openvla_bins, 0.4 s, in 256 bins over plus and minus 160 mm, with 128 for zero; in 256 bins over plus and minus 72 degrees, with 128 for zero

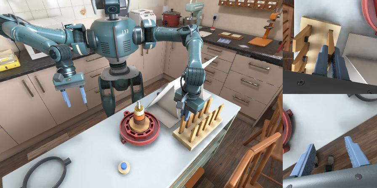R -280 35 627, 13 92 37, -94 24 -26, 55. L 190 101 634, 2 78 63, -62 -48 62, 9. Base. Camera 617, -2 -78 -63

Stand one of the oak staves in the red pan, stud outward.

128 128 128 128 128 128 128 89 98 91 127 116 118 0 128 128 128
